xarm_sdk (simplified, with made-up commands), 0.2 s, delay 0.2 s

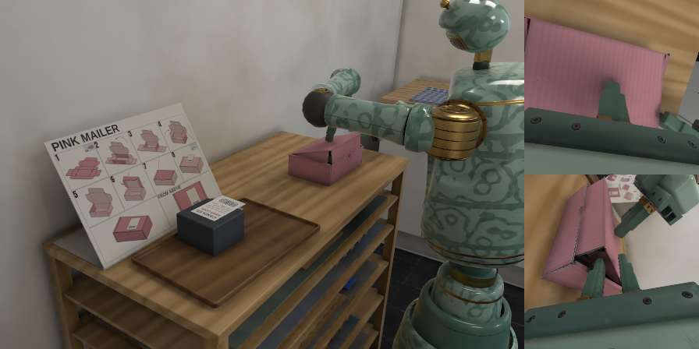R 467 -190 106, 46 86 -22, 34 6 94, 22. L 509 -87 111, 26 -17 -95, -6 -98 17, 0. Base. Camera -126 1254 606, 51 -76 -39, -83 -56 2
right.set_servo_cartesian([466.8, -190.3, 105.8, 103.1, -15.6, 148.6])
right.set_gripper_position(167)
left.set_servo_cartesian([508.9, -87.3, 111.2, 170.1, -15.6, -0.6])
left.set_gripper_position(0)
base.move(0.0, 0.0, 0.0)

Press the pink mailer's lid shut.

right.set_servo_cartesian([437.8, -254.5, 133.7, 103.0, -15.6, 148.7])
left.set_servo_cartesian([509.0, -87.1, 108.8, 170.3, -15.7, -0.5])
